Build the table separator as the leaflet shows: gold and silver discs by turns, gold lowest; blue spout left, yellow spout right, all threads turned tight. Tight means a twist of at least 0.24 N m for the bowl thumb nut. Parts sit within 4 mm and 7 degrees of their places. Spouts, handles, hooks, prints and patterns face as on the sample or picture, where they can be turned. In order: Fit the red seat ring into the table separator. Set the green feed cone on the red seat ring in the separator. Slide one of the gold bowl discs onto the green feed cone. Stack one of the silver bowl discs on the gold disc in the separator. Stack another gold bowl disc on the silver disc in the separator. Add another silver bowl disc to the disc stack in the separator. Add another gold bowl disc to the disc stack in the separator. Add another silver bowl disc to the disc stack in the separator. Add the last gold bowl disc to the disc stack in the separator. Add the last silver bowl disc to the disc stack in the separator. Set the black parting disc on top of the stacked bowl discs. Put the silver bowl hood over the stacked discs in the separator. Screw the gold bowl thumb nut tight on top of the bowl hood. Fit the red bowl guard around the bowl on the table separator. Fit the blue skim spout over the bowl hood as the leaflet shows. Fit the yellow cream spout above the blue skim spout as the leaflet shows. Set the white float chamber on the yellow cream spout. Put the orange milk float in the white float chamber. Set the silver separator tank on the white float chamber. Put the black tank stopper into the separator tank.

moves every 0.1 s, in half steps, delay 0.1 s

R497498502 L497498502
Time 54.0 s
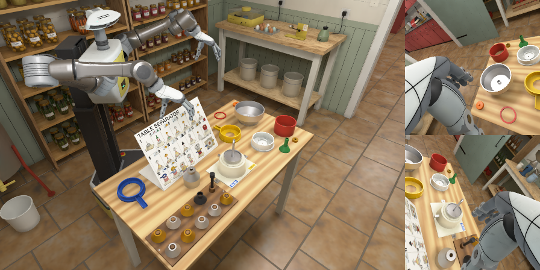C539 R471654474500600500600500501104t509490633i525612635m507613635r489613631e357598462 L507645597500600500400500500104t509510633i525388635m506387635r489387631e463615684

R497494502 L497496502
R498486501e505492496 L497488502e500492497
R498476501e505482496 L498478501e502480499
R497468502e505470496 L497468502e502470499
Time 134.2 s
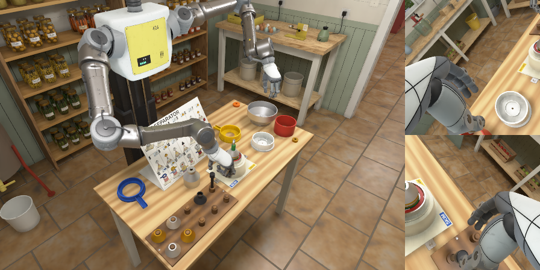C539 R513708439482597519592523469057t513514634i526587636m507587636r489544571e408641428 L585671545501600500464500593043t514479634i526420635m507420635r489456571e554582645

R443520408498506501500e462480481
R443520408
R443520408498504501500
R443520408498504501500
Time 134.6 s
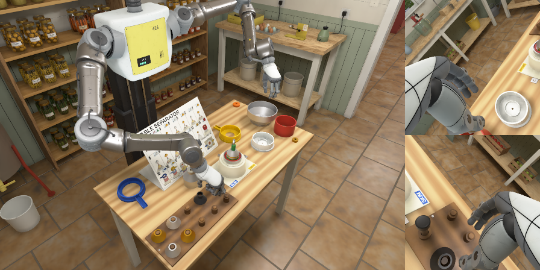C539 R501712419482597519591523466057t513514634i526587636m507587636r489544571e399637424 L585671545501600500464500593043t514479634i526420635m507420635r489456571e554582645

R444522409498504501500
R446524408498504501500
R448528414498504501500
R451530422498504501500
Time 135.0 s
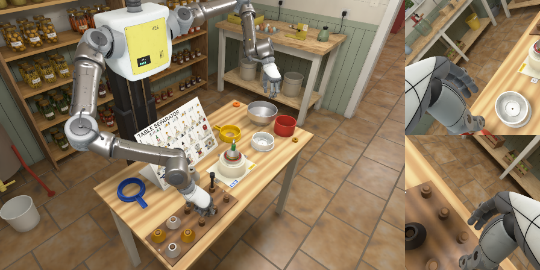C539 R490718399482596519590524464057t513514634i526587636m507587636r489544571e395635423 L584671545501600500464500593043t514479634i526420635m507420635r489456571e554582645

R463530443497504500500
R478526466497504500500
R489516485
R495504496498502501500
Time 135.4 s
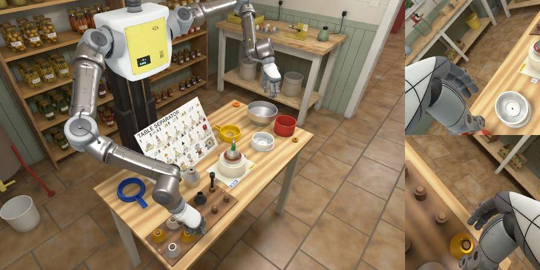C539 R483724387482597519589524461057t513514634i526587636m507587636r489544571e396637424 L584671545501600500464500593043t514479634i526420635m507420635r489456571e554582645

hold
hold
hold
hold
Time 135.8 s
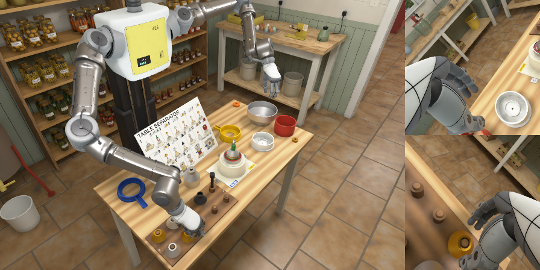C539 R483725387482597518589524460057t513514634i526587636m507587636r489544571e396637424 L584671545501600500464500593043t514479634i526420635m507420635r489456571e554582645

R500500503
hold
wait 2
R498508501
R498518501
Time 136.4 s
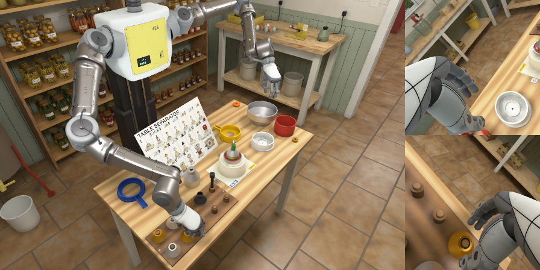C539 R483725387482597518589524460057t513514634i526587636m507587636r489544571e397637424 L585671545501600500464500593043t514479634i526420635m507420635r489456571e554582645

R500530503
R498536501498498501500
R498530501
R498518501t500502500i500498500m500497500
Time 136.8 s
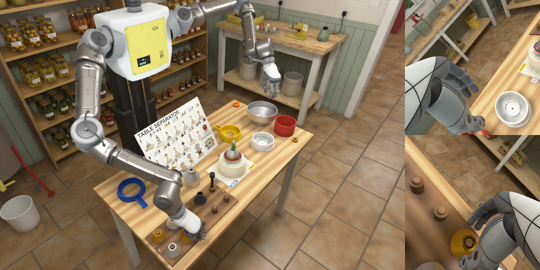C539 R483732388481596518589525461057t513514634i526587636m507587636r489544571e400641427 L585671545501600500464500593043t514479634i526420635m507420635r489456571e554582645

R498508501t501505500i500495500m500494500
R498504501t501506500
Ri500495500m500494500
Rt501504500i500494500m500494500
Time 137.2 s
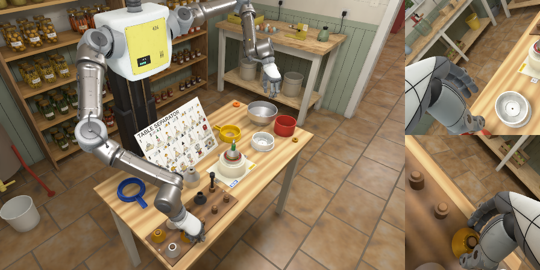C539 R484734388481597518589525461047t513519634i526583636m507582636r489544571e401642427 L584671545501600500464500593043t514479634i526420635m507420635r489456571e554582645

Rt500499500i500494500m500499500
Ri500494500m500500499
Ri500494500
Ri500494500
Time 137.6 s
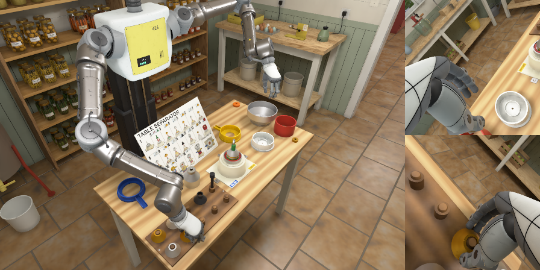C539 R484734387481597518589525461044t513518634i526576636m507580636r489544571e401642427 L585671545501600500464500593043t514479634i526420635m507420635r489456571e554582645

Rt500505499i499498499m500497499
Rt501508499i499499499m500496499r500500497
Rt501508499
Rt500507499i500497499r500500497
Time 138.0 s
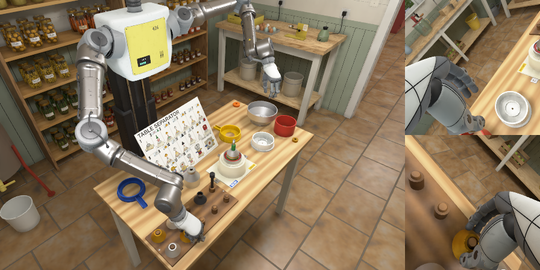C539 R484734387481597518589525461041t513519634i526574635m507579635r489544569e401642427 L585671545501600500464500593043t514479634i526420635m507420635r489456571e554582645

R497496502t500506500r500500497
R497486502t500506500m499497500r500500497e500488493
R498472501t500506499
R501458504t500505499m500495499r500501498
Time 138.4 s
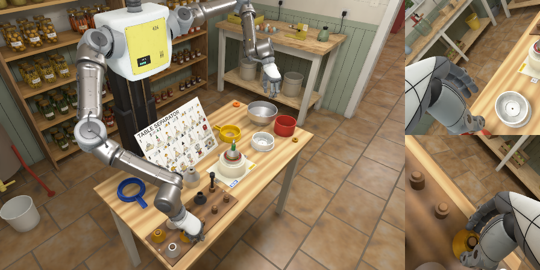C539 R484732388481597517589525461039t514521634i526573635m507579635r489544566e399640426 L585671545501600500464500593043t514479634i526420635m507420635r489456571e554582645

R503450515500502497500t500504500
R517446537t499503500i500499501r500501500
R531446559502500499500t499504500
R542448576t499505499
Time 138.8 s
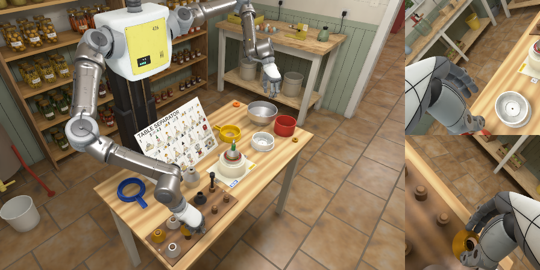C539 R487722393483597518589523460039t514520634i526572635m507579636r489545564e395636424 L584671545501600500464500593043t514479634i526420635m507420635r489456571e554582645

R545452583503500498500t500507499i500498500m500494499
R548454586t500508499r500500499
R546456588t499508499
R546456588502500499500t499508499e531500502
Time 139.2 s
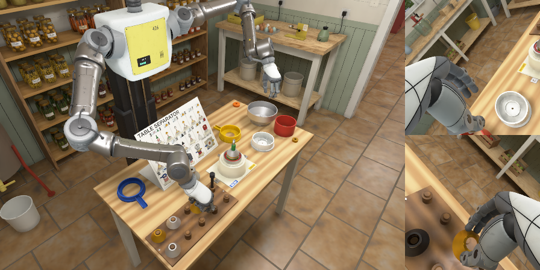C539 R497712411484597519589523460038t514521634i526571636m507578636r489545564e397637424 L585671545500600500464500593043t514479634i526420635m507420635r489456571e554582645

R548458586t499507499e535500504
R548458586502498496500t499507499e540504508
R548458586t499507499
R548458586t499507499
